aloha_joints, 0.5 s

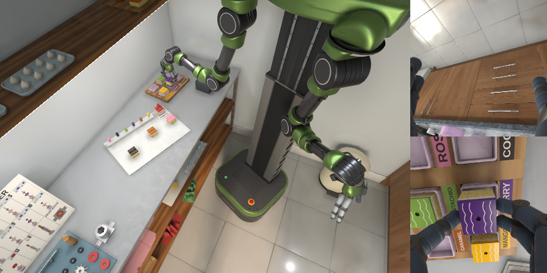R joints 83 9 90 8 -59 168, 155 -723 80, 0 0 -100, -30 95 0, 39, tips 0 -29 145, 12 27 146, -12 27 147. L joints 61 -18 138 -39 -108 -76, 174 520 214, 21 37 -90, -97 16 -16, 126, tips 0 75 145, 12 -74 147, -12 -74 147. Torso joints 714. Base. Camera 773 397 1119, -37 -46 -81, -75 66 -3
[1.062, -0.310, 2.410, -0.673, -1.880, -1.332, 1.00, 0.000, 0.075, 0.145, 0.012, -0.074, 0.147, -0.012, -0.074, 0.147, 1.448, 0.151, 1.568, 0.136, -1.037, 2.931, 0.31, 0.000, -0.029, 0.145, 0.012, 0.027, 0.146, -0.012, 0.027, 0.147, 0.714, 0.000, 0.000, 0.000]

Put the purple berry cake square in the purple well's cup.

[1.062, -0.310, 2.410, -0.673, -1.880, -1.332, 1.00, 0.000, 0.075, 0.145, 0.012, -0.074, 0.147, -0.012, -0.074, 0.147, 1.446, 0.142, 1.556, 0.137, -1.015, 2.929, 0.19, 0.000, -0.026, 0.144, 0.012, 0.026, 0.146, -0.012, 0.026, 0.146, 0.714, 0.000, 0.000, 0.000]
